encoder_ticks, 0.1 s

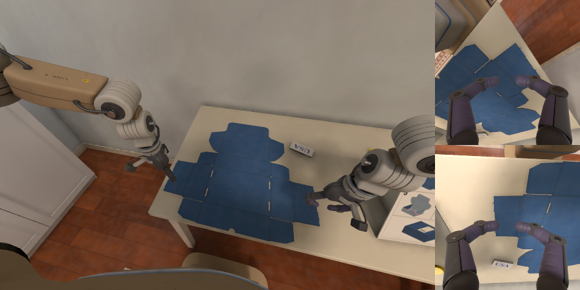R joints 108 36 -122 120 -61 -3 80, 369 -247 880, 7 5 -100, 1 100 5, 25, tips 0 -21 130, 0 20 131. L joints 107 40 -120 117 -60 0 37, 372 252 879, 4 -10 -99, 60 80 -5, 25, tips 0 21 130, 0 -20 131. Torso joints 503. Base. Camera 119 18 1371, 65 15 -75, 22 -98 0
3274,2461,665,3408,1350,2010,2960,25,0,-21,130,0,20,131,3262,2501,677,3378,1362,2047,2473,25,0,21,130,0,-20,131,503,0,0,2048

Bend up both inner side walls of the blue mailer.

3212,2510,648,3307,1424,2005,2816,26,0,-22,130,0,21,131,3186,2536,687,3269,1407,2039,2556,25,0,21,130,0,-21,131,503,0,0,2048
